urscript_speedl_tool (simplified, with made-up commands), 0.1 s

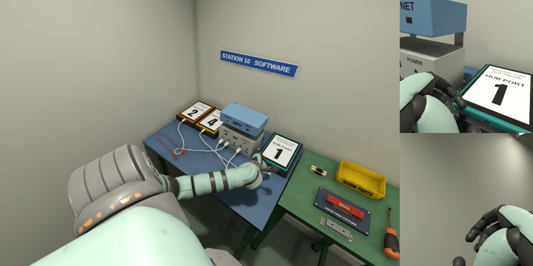R 502 414 -2, 44 54 72, 86 -48 -17, 14, tips 14 21 91, 14 58 91, 5 36 63. L 277 599 432, 74 66 14, 14 6 -99, 15, tips 14 -20 90, 14 -59 92, 5 -36 62. Base. Head 55 42. Camera 671, -2 68 73, 100 4 0

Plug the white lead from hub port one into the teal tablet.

right: speedl(in_tool([0.000, 0.000, 0.000, 0.00, 0.00, 0.00]), a=5)
right: rq_move(212)
right: set_thumb([0.000, 0.000, 0.000])
right: set_index([0.000, 0.000, 0.000])
right: set_middle([0.000, 0.000, 0.000])
left: speedl(in_tool([-0.077, 0.033, 0.020, -0.15, -0.37, -0.09]), a=5)
left: rq_move(206)
left: set_thumb([0.000, 0.000, 0.000])
left: set_index([0.000, 0.000, 0.000])
left: set_middle([0.000, 0.000, 0.000])
set_base([0.000, 0.000, 0.00])
set_head([0.00, 0.00])
